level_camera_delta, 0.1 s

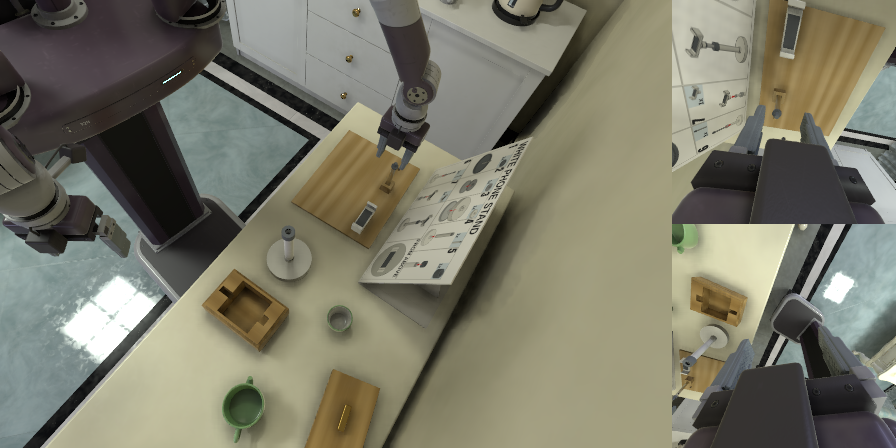R -339 600 246, 1 100 0, -100 1 -1, 94. L 203 721 552, -1 100 -1, -85 0 52, 52. Base. Camera 1694, 8 89 45, 100 -9 0

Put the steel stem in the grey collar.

R500500500500500500500 L518521516500499499500
